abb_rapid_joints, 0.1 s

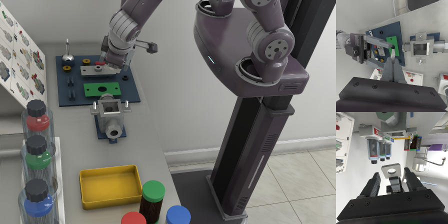R joints 7 36 54 88 -77 -83 -10, 434 -17 1042, 35 93 -12, -92 32 -21, 66. L joints -7 31 13 107 56 39 -62, 442 21 1065, 1 -53 -85, 37 79 -49, 6. Torso joints 822. Base. Camera 607 945 1698, -28 -71 -65, -96 25 14
T_ROB_R: MoveAbsJ [7.0,36.1,53.8,88.1,-76.6,-82.9,-10.2], vmax, fine, tool0;
T_ROB_R: g_MoveTo 66.3;
T_ROB_L: MoveAbsJ [-7.5,30.9,12.5,106.8,56.0,39.2,-61.6], vmax, fine, tool0;
T_ROB_L: g_MoveTo 6.0;
Set_torso [821.7];
Set_base [0.0,0.0,0.0];

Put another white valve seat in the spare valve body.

T_ROB_R: MoveAbsJ [11.1,32.7,56.8,93.3,-71.5,-84.3,-12.6], vmax, fine, tool0;
T_ROB_L: MoveAbsJ [-7.8,31.1,12.2,106.8,54.7,38.5,-59.6], vmax, fine, tool0;
T_ROB_L: g_MoveTo 0.0;
Set_base [-0.1,0.0,0.0];
